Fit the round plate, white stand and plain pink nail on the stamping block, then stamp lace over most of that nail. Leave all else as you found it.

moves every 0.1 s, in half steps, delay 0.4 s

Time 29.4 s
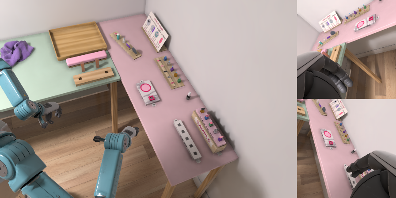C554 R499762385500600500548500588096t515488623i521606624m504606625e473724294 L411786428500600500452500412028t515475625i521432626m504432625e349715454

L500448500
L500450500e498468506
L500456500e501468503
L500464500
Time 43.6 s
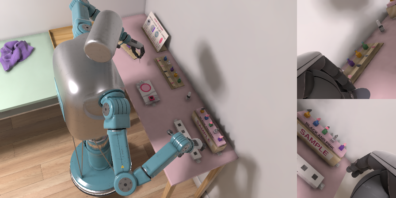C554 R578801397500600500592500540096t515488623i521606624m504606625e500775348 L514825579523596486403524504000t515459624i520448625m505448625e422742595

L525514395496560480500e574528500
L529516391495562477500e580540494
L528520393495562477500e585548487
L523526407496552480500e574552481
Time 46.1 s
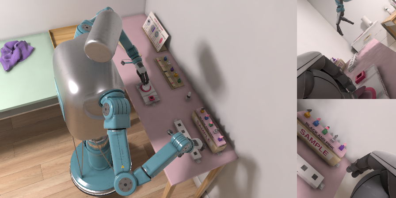C554 R578801397500600500592500540096t515488623i521606624m504606625e500775347 L523840535528585455455553572000t516461624i521447625m504447625e460757591

L499504502t500499500i500499500m500501500
L500500500t500499500m500500499
L500498500t500498499m500501500
L500498500t500498499m500500499
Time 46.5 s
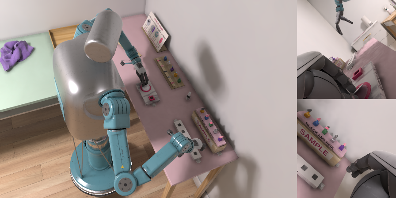C554 R578801397500600500592500540096t515488623i521606624m504606625e500775347 L522842536529584455456554572002t516463625i521447625m504446625e460759590

Lt500500499i500498500m500498500
Lt500506499i500492500m500492500
Lt500507499i500490500m500491500
Lt500505500i500493500m500494500
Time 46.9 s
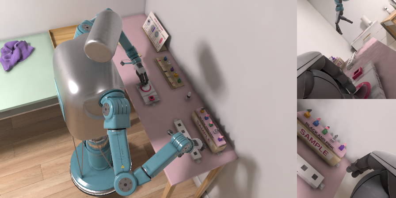C554 R578801397500600500592500540096t515488623i521606624m504606625e500775347 L522842536528585455455553572004t516464625i521446625m504445625e460759590

Lt500501500i500498500m500499500
L499498502
L496496505t499500500
L494488511
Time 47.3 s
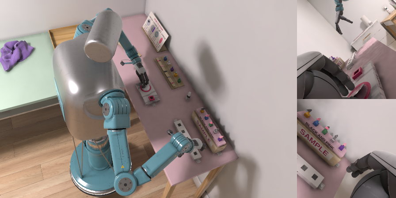C554 R578801397500600500592500540096t515488623i521606624m504606625e500775347 L522842536528585455455553572017t516469624i521437625m504437625e460759590

L491480514
L492478512
L495480509
L498486506
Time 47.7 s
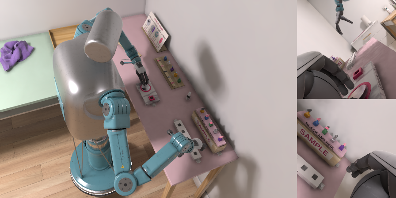C554 R578801397500600500592500540096t515488623i521606624m504606625e500775347 L522841537528585455455553572017t515469624i521437625m504438625e459757591

hold
hold
hold
hold
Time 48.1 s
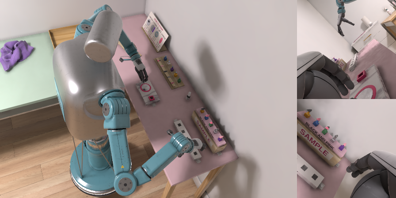C554 R578801397500600500592500540096t515488623i521606624m504606625e500775347 L520836539528585455455553572017t515469624i521437625m504438625e456754593

Ri501500500
Ri502500500m501500500
Rm502500500
Rm502500500
Ri501500500
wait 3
Le487510500
Le475522500
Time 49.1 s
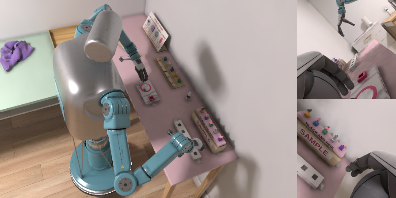C554 R578801397500600500592500540096t515488623i524605624m506606625e500775347 L520836539528585455455553572017t515469624i521437625m504438625e456754593

Le471526499
L500500500e472526497
Le472526495
Le472526495
Le475526493
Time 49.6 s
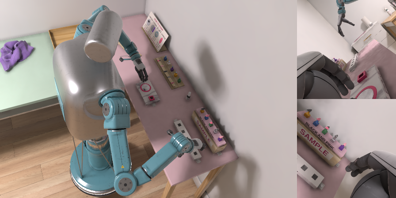C554 R578801397500600500592500540096t515488623i524605624m506606625e500775347 L520836539528585455455553572017t515469624i521437625m504438625e452758592

Le475528492
Le476528490
Le476528490
Le479528488
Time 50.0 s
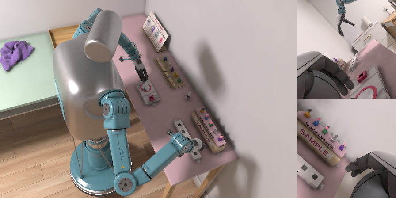C554 R578801397500600500592500540096t515488623i524605624m506606625e500775347 L520836539528585455455553572017t515469624i521437625m504438625e446763591

Le479530487
Le479530482
Le479532480
Le481532481
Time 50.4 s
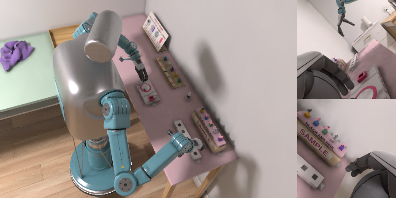C554 R578801397500600500592500540096t515488623i524605624m506606625e500775347 L520836539528585455455553572017t515469624i521437625m504438625e441769589

Le482534479
L499498502500498500500t500504500i500495500m500495500e480530478
L495498513501490504500t500507500i500493500m500493500e475514487
L488496528501480509500e465490503
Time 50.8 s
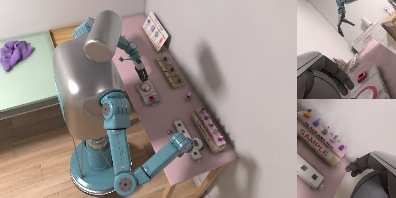C554 R578801397500600500592500540096t515488623i524605624m506606625e500775347 L520836539528585455455553572017t515469624i521437625m504438625e438774586

L479490556502464513500
L470486581502450518500
L463484597504442520500m500499500
L459484607505440523500
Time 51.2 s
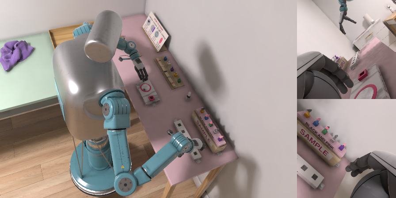C554 R578801397500600500592500540096t515488623i524605624m506606625e500775347 L519836542528586458448551569028t515475624i521431625m504432625e431779583

L459484613505442523500
L461484615504444520500
L459486615504444520500
L459488615504444520500
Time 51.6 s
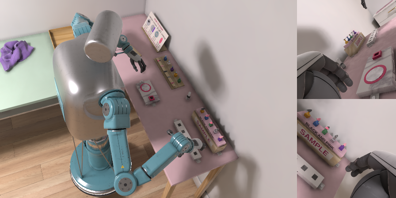C554 R578801397500600500592500540096t515488623i524605624m506606625e500775347 L512833563529591472418539542031t515476624i521430625m504431625e418763589

L461488615504446520500
L461490615503446522500
L459490615504446520500
L459494615506448521500
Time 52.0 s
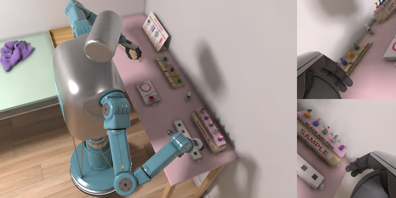C554 R578801397500600500592500540096t515488623i524605624m506606625e500775347 L503830589524596486403524504031t515476624i521430625m504430625e414745592

L461496615506448521500
L466504607504450520500
L471510591503460516500
L477514568502472511500
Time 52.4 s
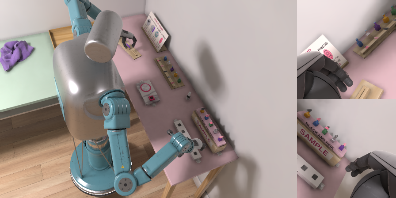C554 R578801397500600500592500540096t515488623i524605624m506606625e500775347 L494828614512599496406510466031t515476624i521430625m504430625e418731594

L486512542502486505500
L494510519
L496506507
hold
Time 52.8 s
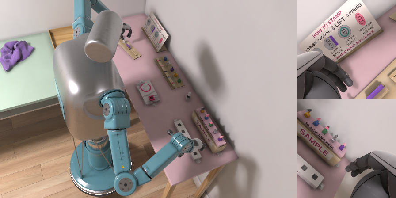C554 R578801397500600500592500540096t515488623i524605624m506606625e500775347 L487830634500600499420500440031t515476624i521430625m504430625e429726596

hold
hold
hold
L499504502500486500500
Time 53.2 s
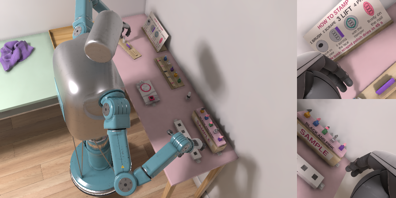C554 R578801397500600500592500540096t515488623i524605624m506606625e500775347 L486831637500600500421500438031t515476624i521430625m504430625e430728596

L501510504500468500500e527494503
L502514507500452500500
L501518509500442500500
L499522510499440502500
L499526510499446502500
L500532506500464500500e547520499
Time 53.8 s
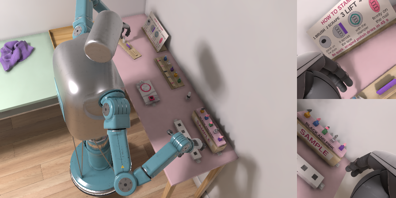C554 R578801397500600500592500540096t515488623i524605624m506606625e500775347 L486833637500600500432500427031t515476624i521430625m504430625e434727596

L499530502500484500500e543516498
L499518502e533504496
hold
hold
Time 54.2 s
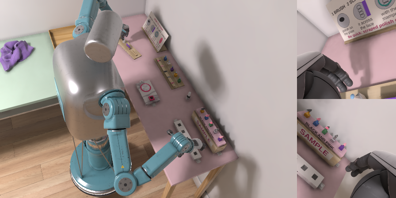C554 R578801397500600500592500540096t515488623i524605624m506606625e500775347 L486838639500600499467499406031t515476624i521430625m504430625e446729596

hold
Lt500498500i500501500m500502500
Lt500495500i500503500m500505500
hold
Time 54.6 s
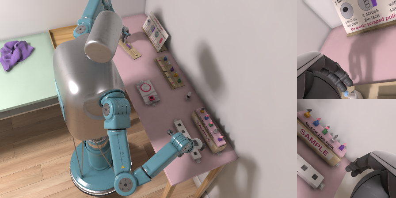C554 R578801397500600500592500540096t515488623i524605624m506606625e500776347 L486841640500600499471499404031t515476624i521430625m504430625e450730596

Lt500496500i500503500m500505500
Lt500496500i500503500m500505500
Li500503500m500505500
Lt500497500i500503500m500505500
Lt500497500i500503500m500505500
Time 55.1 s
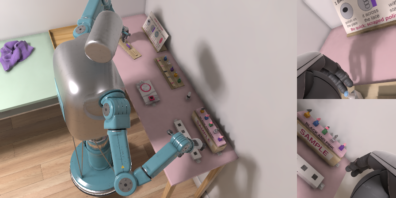C554 R578801397500600500592500540096t515488623i524605624m506606625e500776347 L486841640500600499471499404024t515472624i521433625m504434625e450730596

Lt500496500i500503500m500505500
Lt500496500i500504500m500505500
Lt500496500m500505500
Lt500501500i500504500m500500499
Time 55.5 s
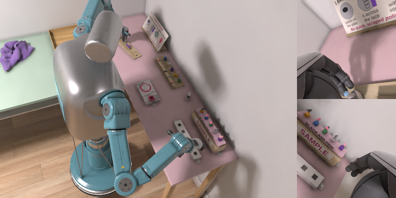C554 R578801397500600500592500540096t515488623i524605624m506606625e500776347 L486841640500600499471499404015t515468624i521437625m504441625e450730596

Li500504500m500500499
Li500504500
Li500504500
Li500504500
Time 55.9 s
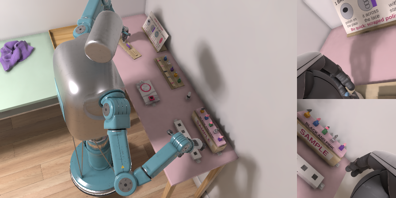C554 R578801397500600500592500540096t515488623i524605624m506606625e500776347 L486841640500600499471499404008t515465625i521441625m504445626e450730596

Li500504500
Lt500497500i500501500m500501500
Lt501490498i500504498m500503499
Lt501485495i499507496m500505498
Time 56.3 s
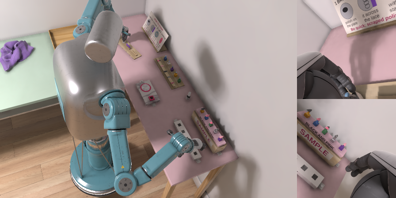C554 R578801397500600500592500540096t515488623i524605624m506606625e500776347 L486841640500600499470499404007t515467624i521445625m504444625e450730596

Lt502484494i499509496
hold
Lm501507497
Lt501489497i500504499
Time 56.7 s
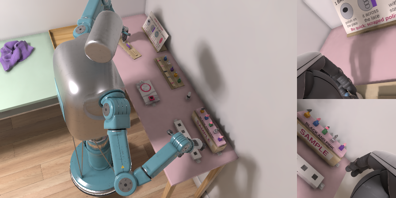C554 R578801397500600500592500540096t515488623i524605624m506606625e500776347 L486841640500600499471499404004t515465624i521447625m504444625e450730596

Lt501491497m501507497
hold
Lt501496499i500498500m500503498
Lt500507500i500487501m500494498
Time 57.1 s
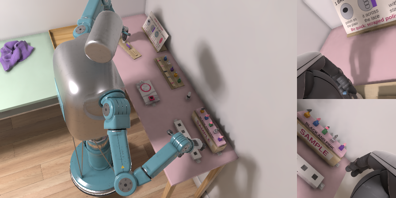C554 R578801397500600500592500540096t515488623i524605624m506606625e500776347 L486841640500600499471499404000t515461623i520451624m504443626e450730596

Lt500514501i500483501m500489499
Lt500516501i501481501m500488499
L500500500t500510501i501487501m500493500
Li500494500
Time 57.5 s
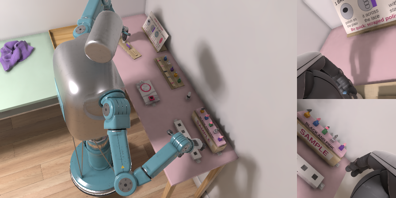C554 R578801397500600500592500540096t515488623i524605624m506606625e500776347 L486841640500600499471499404000t515461623i521450624m504442626e450730596

Li500499500
Li500501500
hold
hold
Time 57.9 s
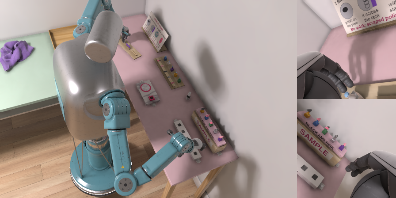C554 R578801397500600500592500540096t515488623i524605624m506606625e500776347 L486841640500600499471499404030t515476624i521430625m504431625e450730596

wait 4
L500498500
L500496500
L500488500
L500476500
L500462500
L500452500
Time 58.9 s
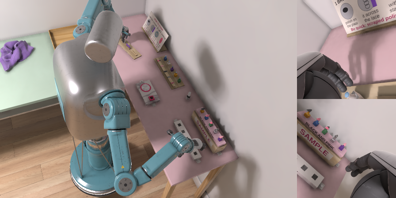C554 R578801397500600500592500540096t515488623i524605624m506606625e500776347 L486841640500600499471499404031t515476624i521431625m504431625e450729596

L498456499502500501500
L497470501
L499486502
L500496500
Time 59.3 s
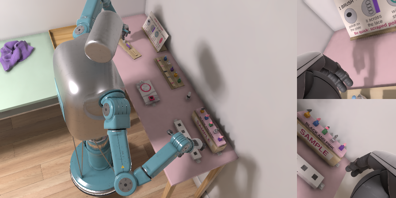C554 R578801397500600500592500540096t515488623i524605624m506606625e500776347 L486833640500600499471499404031t515476624i521431625m504431625e448723595

hold
hold
L500500500
L499498502501500498500
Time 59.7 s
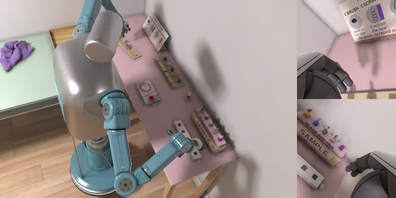C554 R578801397500600500592500540096t515488623i524605624m506606625e500776347 L486829640500600500470500404031t515476624i521431625m504431625e447719595

L500496506
L499492510505500498500
L499486515508502496500e465510505
L497482520508502496500e447514505
L495480526510502495500e437522504
L495478528512502496500e432530502
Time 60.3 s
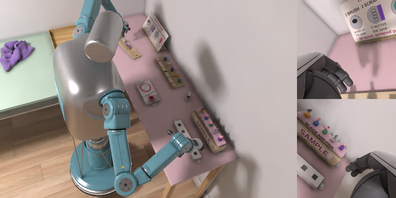C554 R578801397500600500592500540096t515488623i524605624m506606625e500776347 L486828641500600501470501404031t515476624i521431625m504431625e446719595

L493476527514500496500e429538499
L490476528515500494500e426546494
L487480527514498496500e425560489
L485484525511496498500e429574484
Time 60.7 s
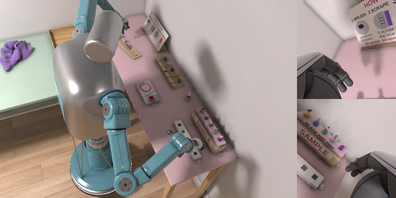C554 R578801397500600500592500540096t515488623i524605624m506606625e500775347 L485824645504600508469509405031t515476624i521431625m504431625e433724596

L487488519509496499500e438584479
L487494514508496501500e450592474
L487502508506494502500e460600467
L489508502501494503500e476602464
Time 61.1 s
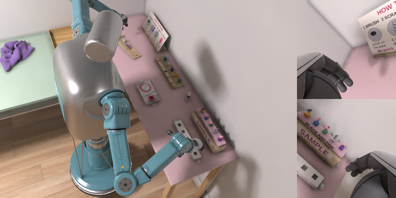C554 R578801397500600500592500540096t515488623i524605624m506606625e500775347 L483819652506598518471519406031t515476624i521431625m504431625e418736594

L491512495497494503500e492602461
L496520486492496504500e505600460
L503526480490498505500e518594460
L508528475488500504500e528586461
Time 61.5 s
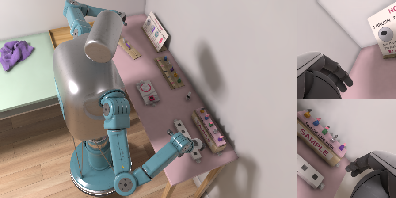C554 R578801397500600500592500540096t515488623i524605624m506606625e500775347 L480818655505597522474523406031t515476624i521431625m504431625e409757587

L514528471486502504500e536576462
L517528468486504504500e540566463
L520526467487504502500e539554467
L519522469487504502500e535544472
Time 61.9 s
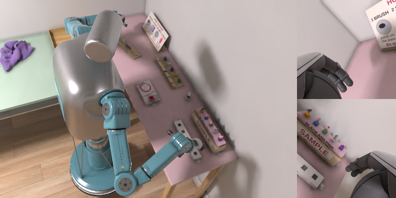C554 R578801397500600500592500540096t515488623i524605624m506606625e500775347 L479823651502599516476516404031t515476624i521431625m504431625e412777579

L519516475489506501500e531532479
L515512482492506499500e525522483
L508506488e516514491
L504504495497500501500
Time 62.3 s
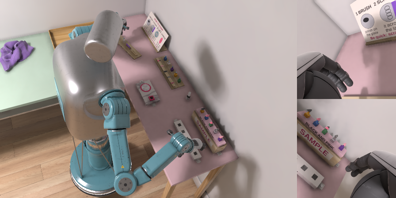C554 R578801397500600500592500540096t515488623i524605624m506606625e500775347 L483829644500600505474505404031t515476624i521431625m504431625e420789571

L501502498
L500500500
hold
hold
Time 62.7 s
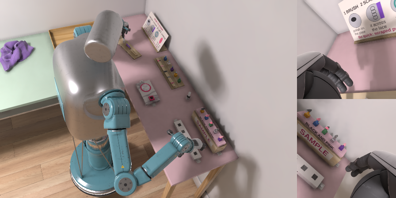C554 R578801397500600500592500540096t515488623i524605624m506606625e500775347 L486831640500600500471500404031t515476624i521431625m504431625e424792569

L500500500500506500500
L500500500500516500500
L500498500500532500500
L498498499500546500500
L498498499501558498500
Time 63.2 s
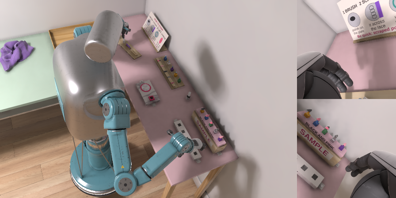C554 R578801397500600500592500540096t515488623i524605624m506606625e500775347 L486831640500600500470500404031t515476624i521431625m504431625e424792569

L499498497501564498500
L499498497500566500500
L499498497500566500500
L499498497498566499500
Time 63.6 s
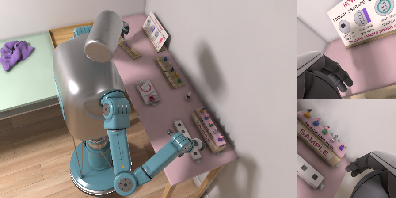C554 R578801397500600500592500540096t515488623i524605624m506606625e500775347 L486831640499600500446500416031t515476624i521431625m504431625e418788572

L499498497498566499500
L499500497500562500500
L499500497501556498500
L501502498500544500500
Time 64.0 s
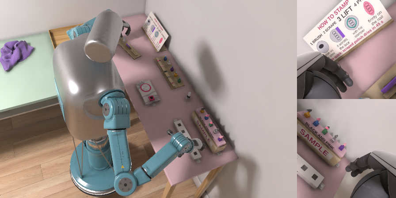C554 R578801397500600500592500540096t515488623i524605624m506606625e500775347 L485831639500600500413500451031t515476624i521431625m504431625e415780578

L501502498500528500500
L501502498500514500500
hold
hold
